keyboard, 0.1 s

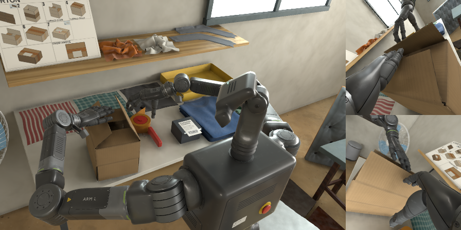R -62 764 1024, -35 94 -5, -93 -35 -12, 96, tips 15 -12 123, 21 101 126, 4 106 125, -12 107 122, -28 104 102. L -231 802 927, 21 92 32, -50 38 -78, 29, tips 55 -104 74, 27 -144 97, 4 -153 102, -18 -145 98, -40 -123 85. Base. Camera 1805, 6 60 80, 99 -10 0

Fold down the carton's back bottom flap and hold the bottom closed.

R> a3 r2 w2 x1 L> s8 x1
